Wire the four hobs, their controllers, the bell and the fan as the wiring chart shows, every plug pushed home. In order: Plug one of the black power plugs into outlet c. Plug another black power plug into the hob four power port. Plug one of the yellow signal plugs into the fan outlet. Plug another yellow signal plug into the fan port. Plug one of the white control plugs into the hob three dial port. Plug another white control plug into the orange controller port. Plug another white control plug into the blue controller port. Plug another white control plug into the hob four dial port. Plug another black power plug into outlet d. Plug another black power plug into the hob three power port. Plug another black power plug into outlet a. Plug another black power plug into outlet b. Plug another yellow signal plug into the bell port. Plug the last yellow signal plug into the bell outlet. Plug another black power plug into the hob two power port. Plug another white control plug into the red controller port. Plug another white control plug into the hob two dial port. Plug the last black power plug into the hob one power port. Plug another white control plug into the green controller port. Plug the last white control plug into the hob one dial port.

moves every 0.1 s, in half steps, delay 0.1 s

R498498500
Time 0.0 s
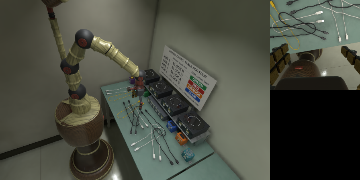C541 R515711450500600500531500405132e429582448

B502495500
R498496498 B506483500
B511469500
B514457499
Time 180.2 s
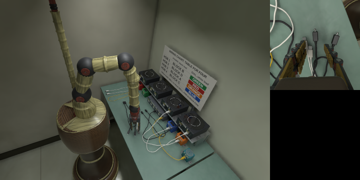C541 R515776433506600499400506501050e495604431

R501496490499500510500
R499498492
hold
hold
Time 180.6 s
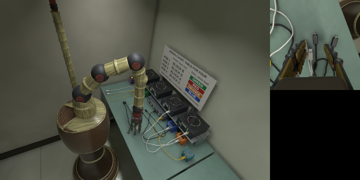C541 R516776431500600499400500501050e503603430

hold
R496498500500500500500
R498500500
R498504498500500500477
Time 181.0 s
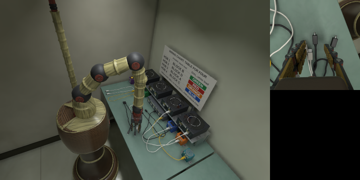C541 R516776431500600499400500501050e503603430

R495512490498498500500
R491522483
R491532485498498498500
R493534488
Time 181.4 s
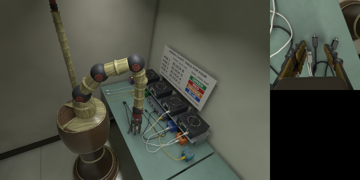C541 R515780429500600498400500500050e502608429

R496528494498500498500
R492524499
R497520508
R501502514
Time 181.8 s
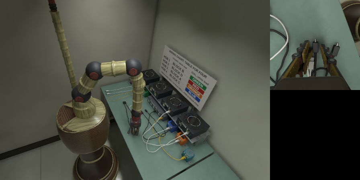C541 R514786428500600497400500500027e501613429

hold
hold
hold
R496500502
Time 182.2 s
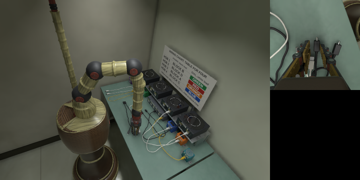C541 R515786429501600497400500500027e500613430

R494500502500502500500
R490500505500508500500
R488500505502512500500
R488500503502510502500
